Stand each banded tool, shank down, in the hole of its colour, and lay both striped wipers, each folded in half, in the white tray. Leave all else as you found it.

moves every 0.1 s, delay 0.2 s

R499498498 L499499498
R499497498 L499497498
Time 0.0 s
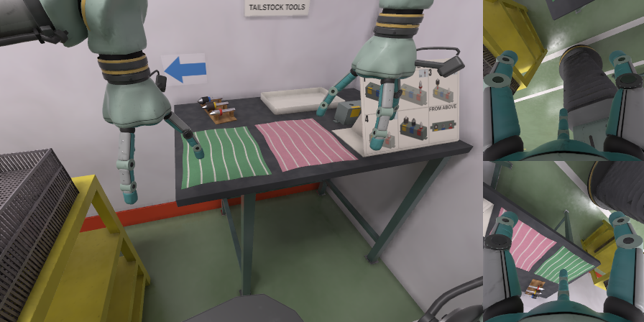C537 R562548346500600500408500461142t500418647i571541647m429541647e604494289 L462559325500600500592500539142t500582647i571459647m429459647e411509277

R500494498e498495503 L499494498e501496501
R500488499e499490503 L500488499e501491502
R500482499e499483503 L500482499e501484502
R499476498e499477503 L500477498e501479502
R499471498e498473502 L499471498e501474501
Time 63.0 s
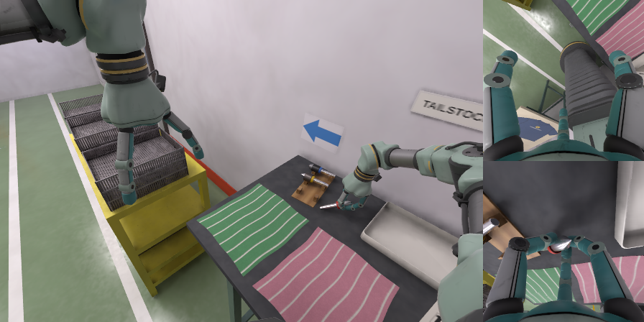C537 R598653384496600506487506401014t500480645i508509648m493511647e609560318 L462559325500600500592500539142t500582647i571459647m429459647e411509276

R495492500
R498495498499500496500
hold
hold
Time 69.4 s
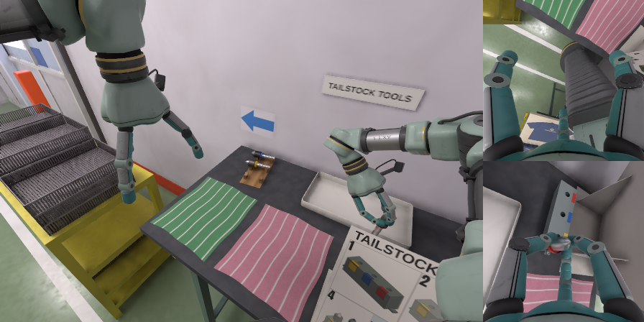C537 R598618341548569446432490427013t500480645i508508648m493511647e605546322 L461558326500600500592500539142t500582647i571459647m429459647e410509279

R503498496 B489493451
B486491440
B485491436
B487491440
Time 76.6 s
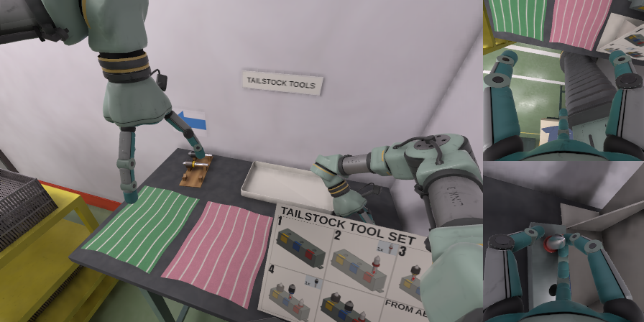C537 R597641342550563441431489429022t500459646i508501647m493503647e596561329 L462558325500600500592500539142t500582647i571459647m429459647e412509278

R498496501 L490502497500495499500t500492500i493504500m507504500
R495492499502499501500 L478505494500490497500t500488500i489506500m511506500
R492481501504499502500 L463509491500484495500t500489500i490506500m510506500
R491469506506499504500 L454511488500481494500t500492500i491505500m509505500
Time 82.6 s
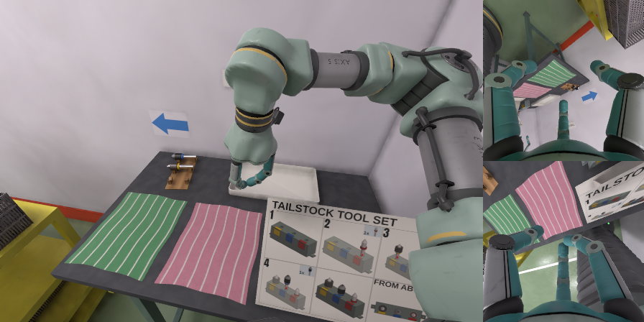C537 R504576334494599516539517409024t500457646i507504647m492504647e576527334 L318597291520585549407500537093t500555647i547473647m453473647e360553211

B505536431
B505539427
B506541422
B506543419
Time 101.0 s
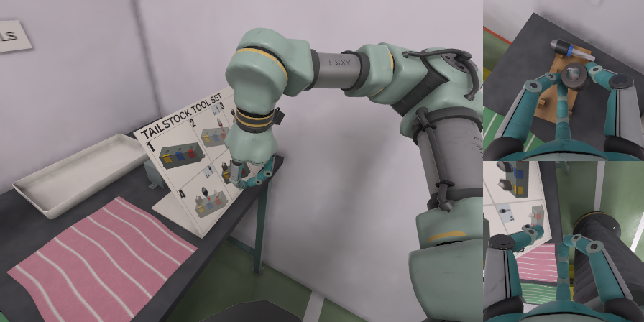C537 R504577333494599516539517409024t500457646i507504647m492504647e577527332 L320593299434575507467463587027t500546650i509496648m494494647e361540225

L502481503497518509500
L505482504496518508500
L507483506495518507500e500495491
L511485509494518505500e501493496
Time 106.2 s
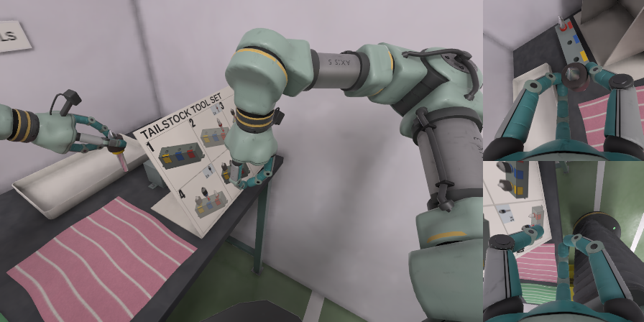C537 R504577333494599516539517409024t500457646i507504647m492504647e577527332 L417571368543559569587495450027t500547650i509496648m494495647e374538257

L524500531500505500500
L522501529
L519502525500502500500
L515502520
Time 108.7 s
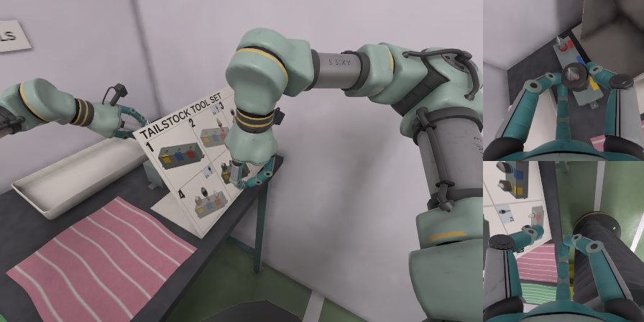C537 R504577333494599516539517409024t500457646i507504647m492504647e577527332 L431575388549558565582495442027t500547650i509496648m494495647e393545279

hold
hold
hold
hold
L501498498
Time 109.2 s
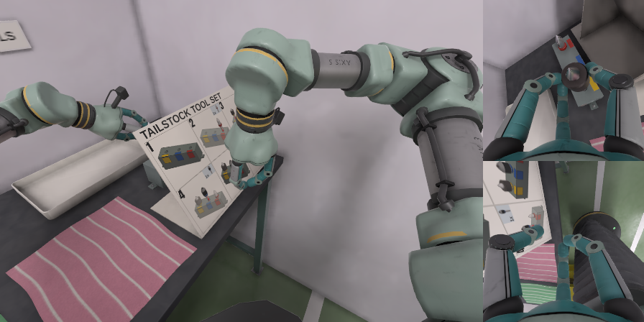C537 R504577333494599516539517409024t500457646i507504647m492504647e577527332 L431577388550558564582494443027t500547650i509496648m494495647e393546279

L502498498
L502499498
L502500498
L501501497
L501502497
L500503497
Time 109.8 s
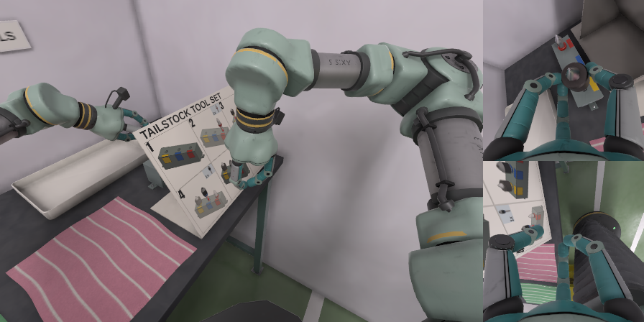C537 R504577333494599516539517409024t500457646i507504647m492504647e577527332 L432577388550558564582494443027t500547650i509496648m494495647e393546279

L500504497
L500505498
L500505498
hold
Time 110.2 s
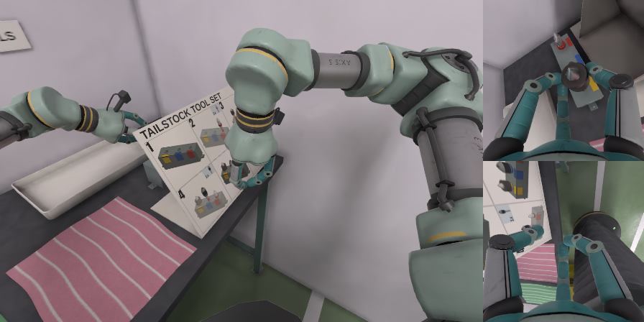C537 R504577333494599516539517409024t500457646i507504647m492504647e577527332 L432579388550558564582494443027t500547650i509496648m494495647e393547279

hold
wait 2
L500501497
L500505497
L500511497
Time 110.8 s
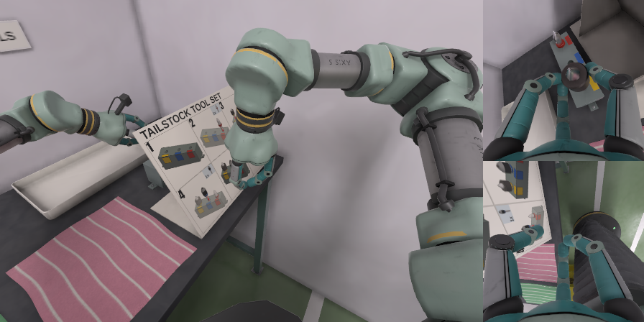C537 R504577333494599516539517409024t500457646i507504647m492504647e577527332 L432581388550558564582494443027t500547650i509496648m494495647e393548280

L500514497
L500517497
L500518497
L500516497
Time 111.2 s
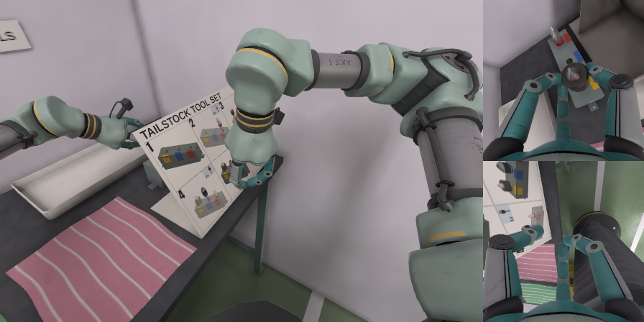C537 R504577333494599516539517409024t500457646i507504647m492504647e577527332 L432584388550558564582494443027t500547650i509496648m494495647e393551279

Re498502501 L500515497e503510502
L500512497e503507502
L501509497
L501505498
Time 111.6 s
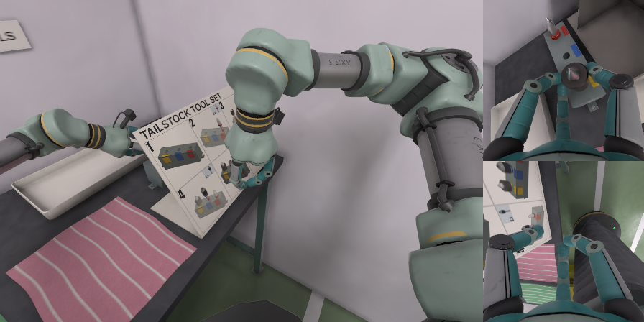C537 R504577333494599516539517409024t500457646i507504647m492504647e577527332 L432591388550558565582494443027t500547650i509496648m494495647e392554279

L500503497
L500501497
hold
hold
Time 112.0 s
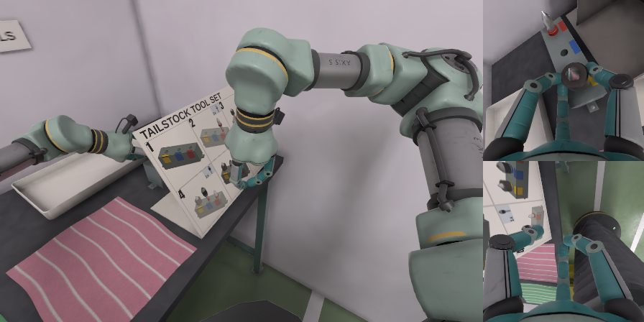C537 R504577333494599516539517409024t500457646i507504647m492504647e577527332 L432594388550558565582494443027t500547650i509496648m494495647e393556279

hold
Lt500509499i497500498
Lt500527497i496500497
Lt500526496i496499496
L502500497500500500500t500526494i498499498
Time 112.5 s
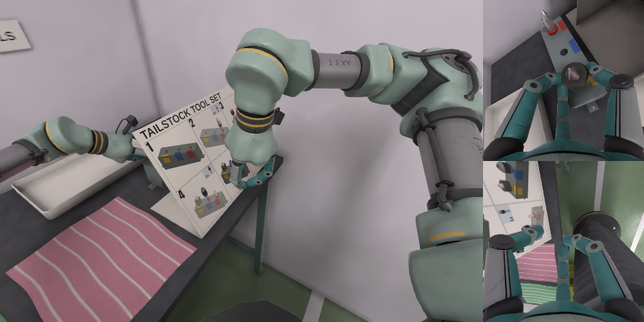C537 R504577333494599516539517409024t500457646i507504647m492504647e577527332 L432595388550558565582494443027t500548650i509496648m494495646e392556279

Lt500506498i499500500
Lt500496501
Lt500491502
Li499500500
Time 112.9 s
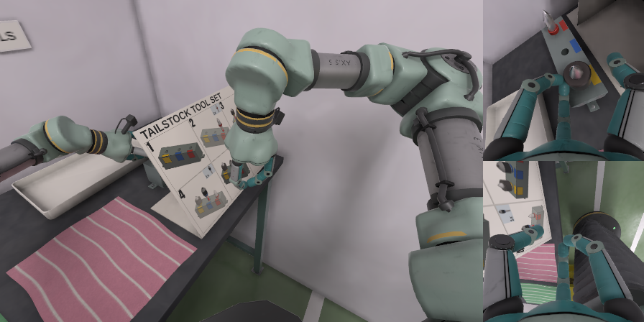C537 R504577333494599516539517409024t500457646i507504647m492504647e577527332 L431594388549558565582494443046t500578645i508495646m494498646e392556279

hold
hold
L499494498
L496487497499500501500
L493474494497500503500
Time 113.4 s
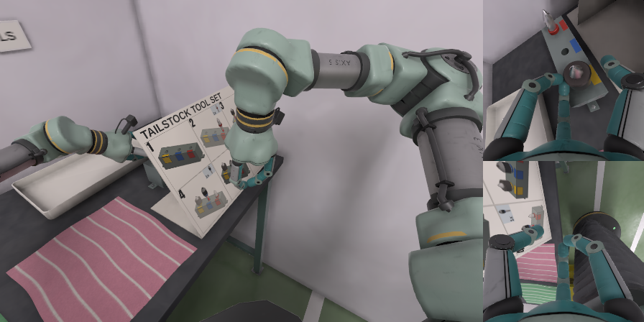C537 R504577333494599516539517409024t500457646i507504647m492504647e577527332 L431594388549558565582494443041t500570647i508495647m495498646e392556279

L491465489495500504500
L488459483493498505500
L485460478491494505500t500497501
L479472470488487505500t500494500
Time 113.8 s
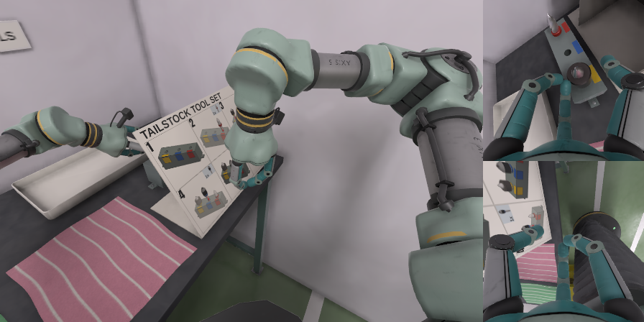C537 R504577333494599516539517409024t500457646i507504647m492504647e577527332 L429588387548560564582495443040t500570647i508495647m496503644e392551279

L473485464486480505500t500493500
L469496459484473505500t500494500
L468500458483470505500t500496500
L468502458483468505500
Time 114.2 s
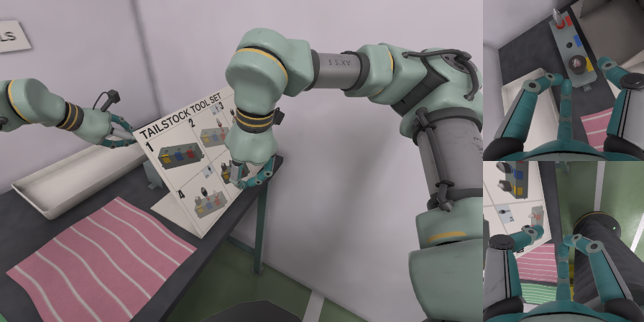C537 R504577333494599516539517409024t500457646i507504647m492504647e577527332 L423579379537570561588493454036t500564647i508495647m497504643e388537273

L469503459482467505500
L470504460482467506500
L470503462482467506500
L471503463482467506500
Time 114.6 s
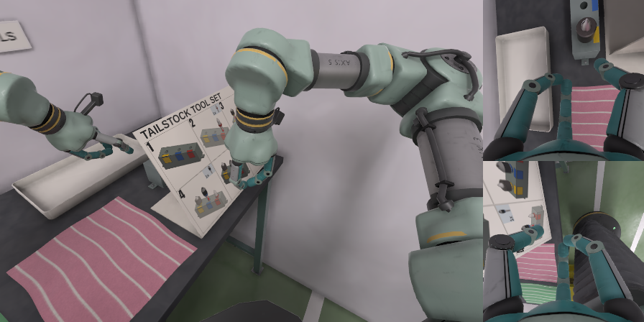C537 R504577333494599516539517409024t500457646i507504647m492504647e577527332 L411580366512583555599493488034t500560647i508495647m497504643e386523265

L471503464482467506500
L472503464482467506500e513493508
L472503464482468506500e510501511
L471504464482467505500e506509512
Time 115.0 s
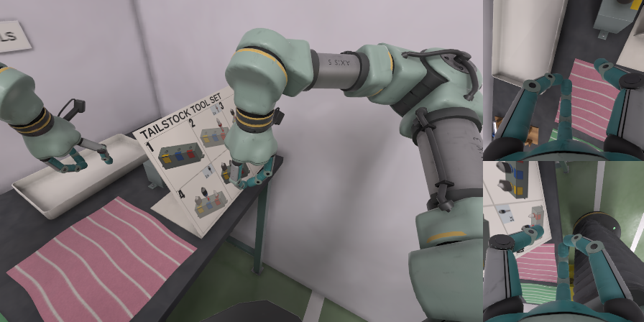C537 R504577333494599516539517409024t500457646i507504647m492504647e577527332 L400582353489592537596501527034t500560647i508495647m497504643e390514264

L470504464482467505500e508509514
L470505464482467505500e506513515
L469504463482468506500e504516515
L467505462483468506500e501520514
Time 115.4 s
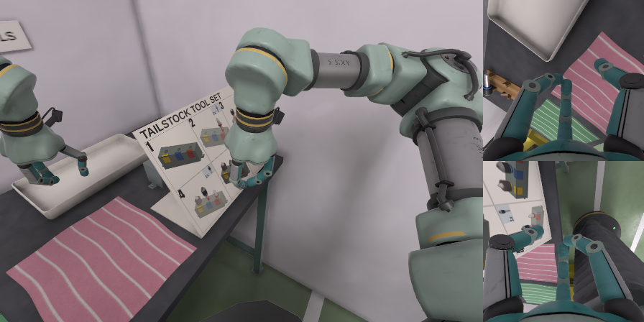C537 R504576333494599516539517409024t500457646i507504647m492504647e577527332 L390583341474596510580515558034t500560647i508495647m497504643e392514266

L465505460483467505500e498523512
L461506458486466503500e492524507
L457506456489465502500e486524500
L453507456494464500500e479523489
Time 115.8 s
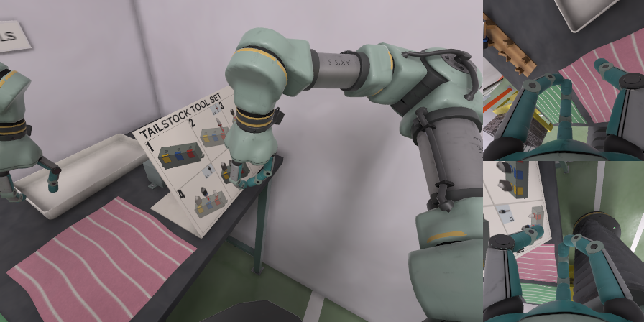C537 R504576333494599516539517409024t500457646i507504647m492504647e577527332 L379585328470593481552533579034t500560647i508495647m497504643e392519269

L451507457500464498500e474520483
L451506461506464496500e470519475
L453505465511465495500
L456505468514467495500
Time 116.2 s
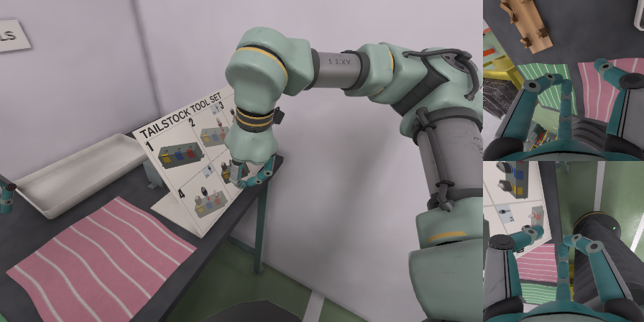C537 R504576333494599516539517409024t500457646i507504647m492504647e577527332 L364587314482591463517540590034t500560647i508495647m497504643e385526266

L458504471516467495500
L460504472517468495500
L461503474517468495500
L463504474517468495500
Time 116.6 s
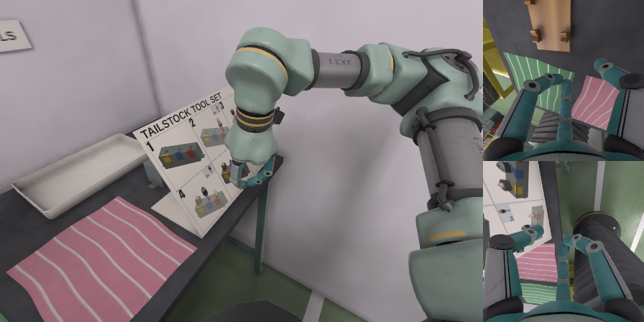C537 R504576333494599516539517409024t500457646i507504647m492504647e577527332 L350590304501596472483527595034t500560647i508495647m497504643e374531253

L464504474518468495500
L464504474518467495500
L464503474518467494500
L464503474518467494500
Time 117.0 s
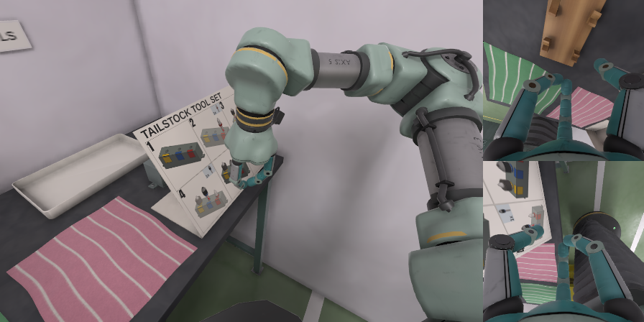C537 R504576333494599516539517409024t500457646i507504647m492504647e577527332 L337591296513599494450512586034t500560647i508495647m497504643e366536238

L464504474517468495500
L465504475517468495500
L464504474517468495500
L463504473518468495500
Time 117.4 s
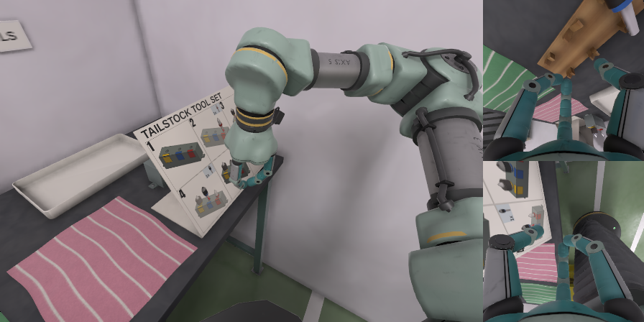C537 R504576334494599516539517409024t500457646i507504647m492504647e577527333 L325593289517596520422501562034t500560647i508495647m497504643e360542223

L462505472518468495500
L462505473517469496500
L464504475516471496500
L469503478513476497500
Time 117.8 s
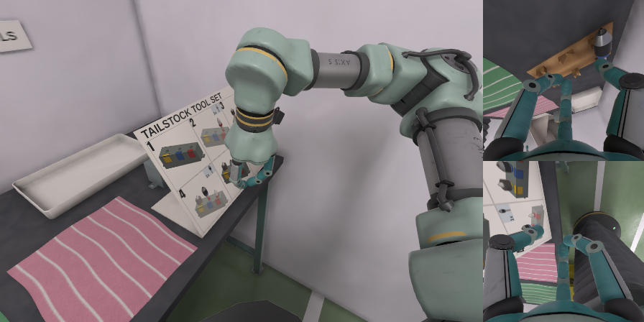C537 R504576334494599516539517409024t500457646i507504647m492504647e577527333 L312595281511589544405497530034t500560647i508495647m497504643e358549209

L475502482510481497500
L485500488507488498500
hold
hold
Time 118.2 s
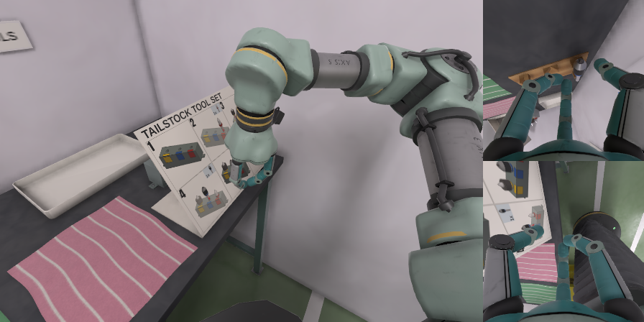C537 R504576334494599516539517409024t500457646i507504647m492504647e577527333 L300597275500581559400499500034t500560647i508495647m497504643e359553199

hold
hold
hold
hold
L503499501
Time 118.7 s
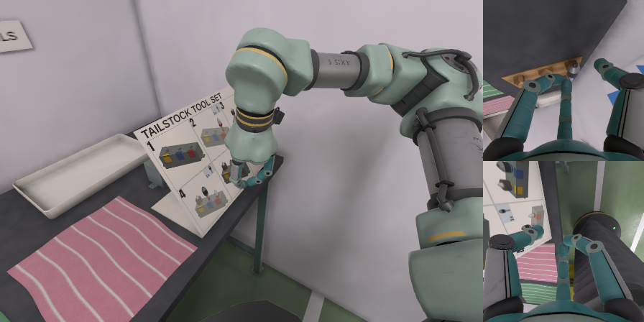C537 R504576334494599516539517409024t500457646i507504647m492504647e577527333 L298597273497579562400500495034t500560647i508495647m497504643e359554198

hold
hold
L502498500
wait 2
B498502498
B491509489
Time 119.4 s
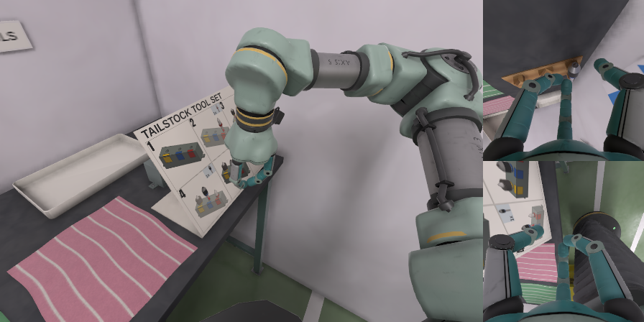C537 R504576334494599516539517409024t500457646i507504647m492504647e577527333 L298597274497579562400500495034t500560647i508495647m497504643e359554198

B480519475
B469530461
B462537454
B460540452
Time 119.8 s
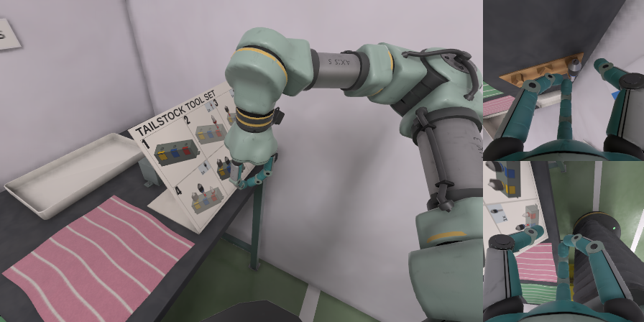C537 R504577333494599515539517409024t500457646i507504647m492504647e575527333 L298597273497579561400500495034t500560647i508495647m497504643e359554195

B463536455
B470529463
B481518477
B491509489
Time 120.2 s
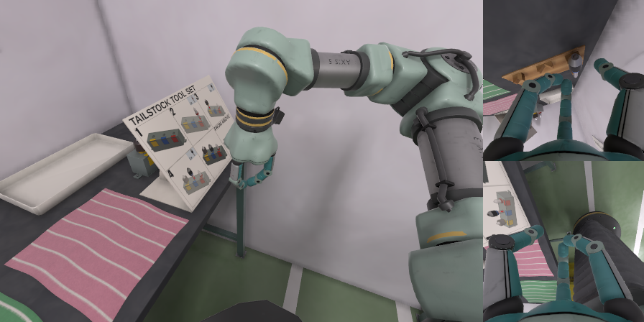C537 R504576334494598517539518409024t500457646i507504647m492504647e576527338 L298597274497578562400500495034t500560647i508495647m497504643e360554200

B492510488
B483520476
B473532463
B466540456
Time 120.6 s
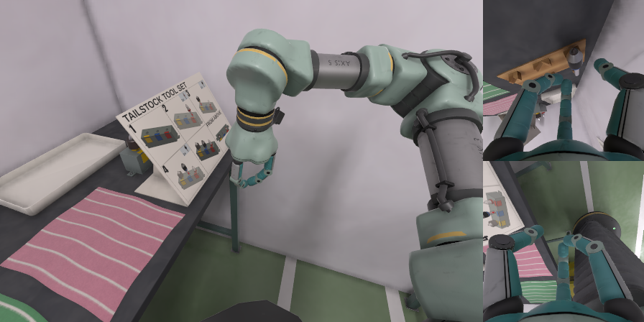C537 R504577334494599515538516409024t500457646i507504647m492504647e576527333 L298597274497579561400500495034t500560647i508495647m497504643e359554196

B463543453
L499500499500500500500 B466540455
B473532463
B483521476
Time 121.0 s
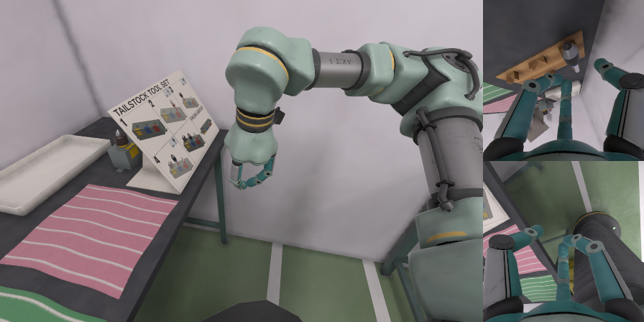C537 R504576333494598517539518410024t500457646i507504647m492504647e576527338 L298597273497578562400500495034t500560647i508495647m497504643e361554198

hold
hold
hold
hold
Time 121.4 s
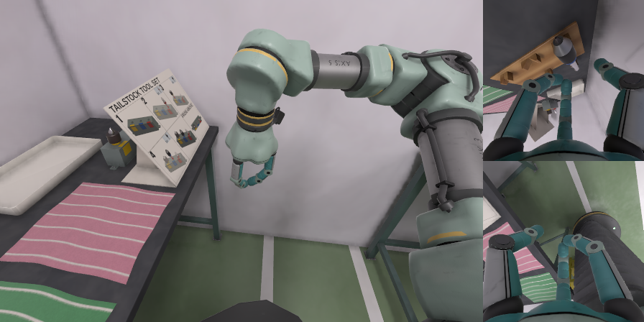C537 R505577335494599516539517409024t500457646i507504647m492504647e579527334 L299598275497579561400500495034t500560647i508495647m497504643e360554200

hold
hold
hold
hold
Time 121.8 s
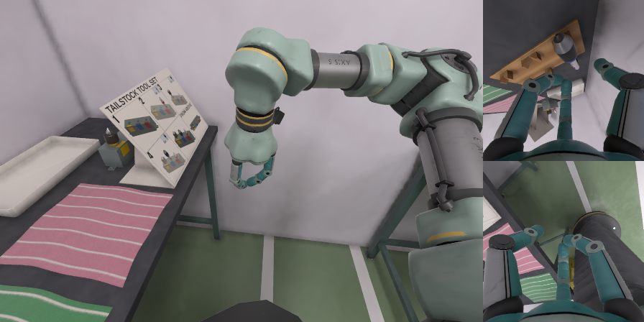C537 R504576334494598516539517409024t500457646i507504647m492504647e577527333 L298597274497579561400500495034t500560647i508495647m497504643e359554198

hold
hold
hold
hold
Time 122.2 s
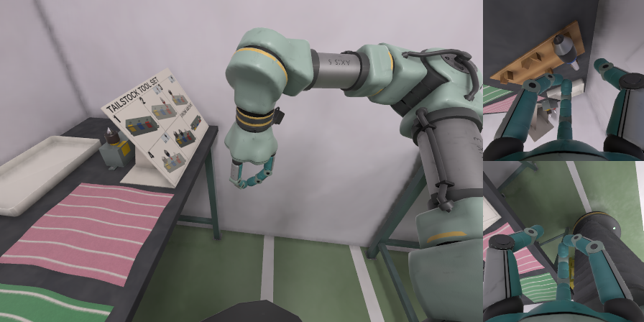C537 R504576334494599516539517409024t500457646i507504647m492504647e577527333 L298597274497579561400500495034t500560647i508495647m497504643e359554198

hold
Li501500500m495491504
hold
Lm496493503
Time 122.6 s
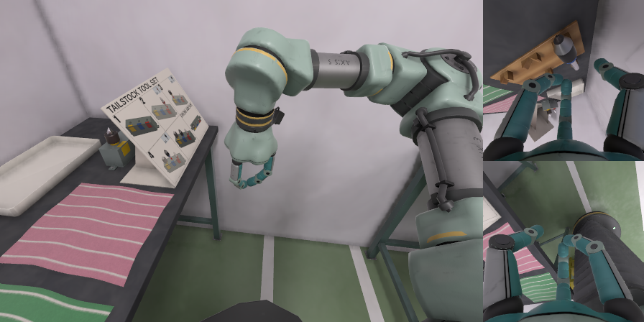C537 R504576334494599516539517409024t500457646i507504647m492504647e577527333 L298597274497579561400500495034t500560647i508495647m496504643e359554198

hold
Lm499499500
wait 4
L502507499500501500500
L502515499
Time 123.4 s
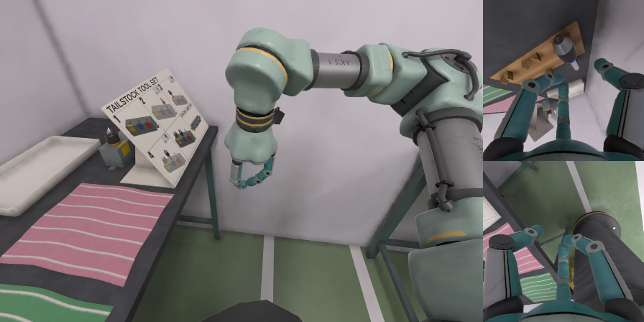C537 R504576334494599516539517409024t500457646i507504647m492504647e577527333 L298597274497579561400500495037t500560647i509495647m492495647e359554198

L502524499500502500500
L502526499
L502525499
L502522499
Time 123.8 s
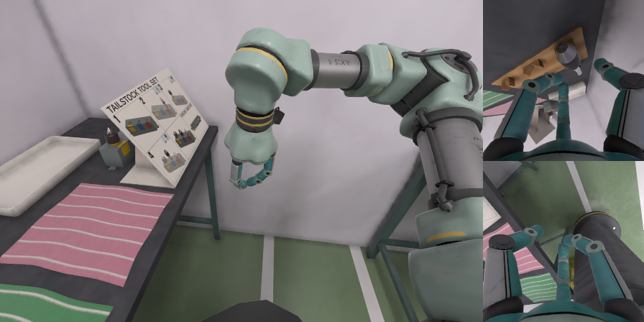C537 R504576334494599516539517409024t500457646i507504647m492504647e577527333 L298603274498579561400500496037t500560647i509495647m492495647e359555198

L500517499
L499512499
L499506499
hold
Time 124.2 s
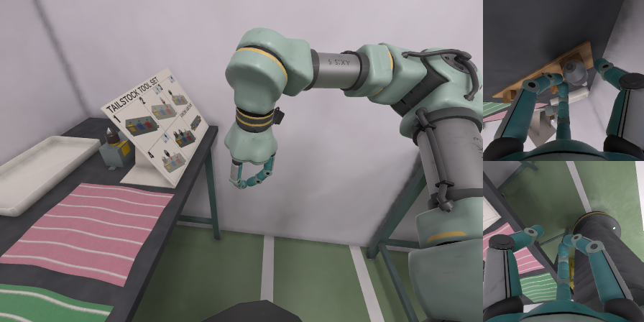C537 R504576334494599516539517409024t500457646i507504647m492504647e577527333 L298610274498579562400500497037t500560647i509495647m492495647e359558199

hold
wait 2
Lt500483500
Lt500490502
Lt500487501
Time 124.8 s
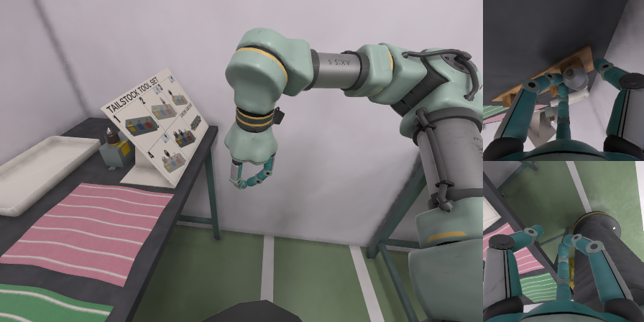C537 R504576334494599516539517409024t500457646i507504647m492504647e577527333 L298612273498579562400500497037t500560647i509495647m492495647e359559200

Lt500485499
Lt500483498
Lt500483497
Lt500482496
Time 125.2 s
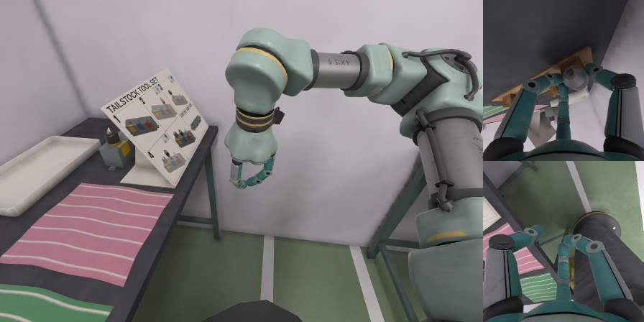C537 R504576334494599516539517409024t500457646i507504647m492504647e577527333 L298612273498579561400500497026t500544648i509495647m492495647e359559200

Lt500482495i500502499m500503499
Lt500482495i499504498m500506499
Lt500483495i499507497m500509498
Lt500483494i498510496m502510497
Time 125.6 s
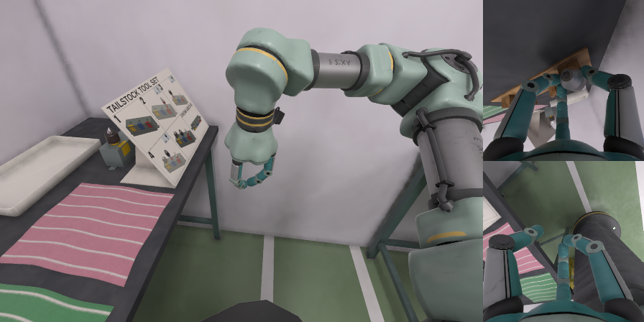C537 R504576334494599516539517409024t500457646i507504647m492504647e577527333 L298612273498579562400500497025t500538648i509492647m492492647e359559200

L503498500i497511497m503510497
hold
hold
L502498500i499504499m499506499
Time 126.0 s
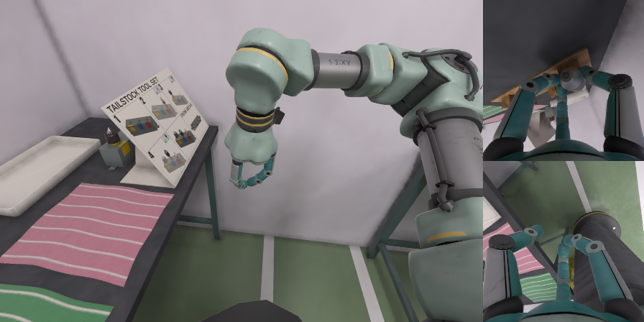C537 R504576334494599516539517409024t500457646i507504647m492504647e577527333 L298612273498579562400500497024t500538647i509493647m492492647e359559200

L501498500i498505499m498508499
L500498500i498507498m498511498
L499498500i497509497m498514497
Li497511495m499515496
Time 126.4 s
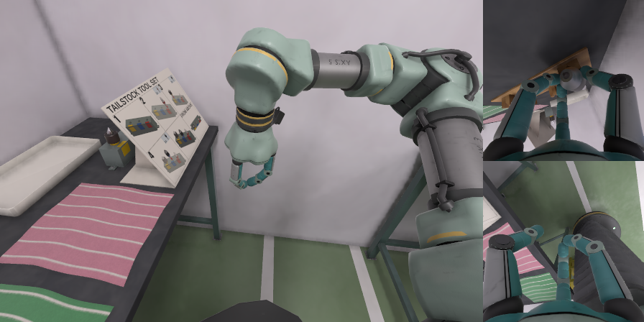C537 R504576334494599516539517409024t500457646i507504647m492504647e577527333 L298612274498579562400500497025t500537647i509492648m492492647e359559200

L499497499i496513494m500515496
L499496499499500501500
L499494499497500501500
L500492500494500500500
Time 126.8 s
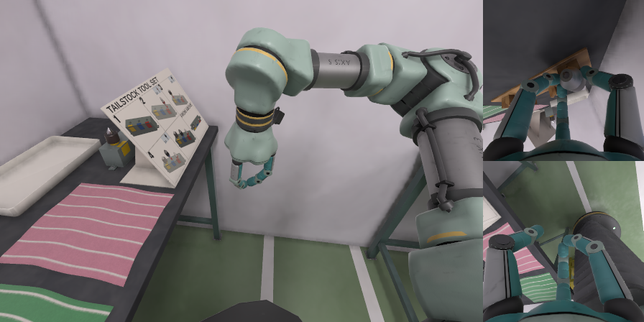C537 R504576334494599516539517409024t500457646i507504647m492504647e577527333 L297612274499579561400501497024t500538647i509493647m492492647e359559201

L501490501492499500500
L502488503490499500500
L502487502489499500500
L502488501492500500500
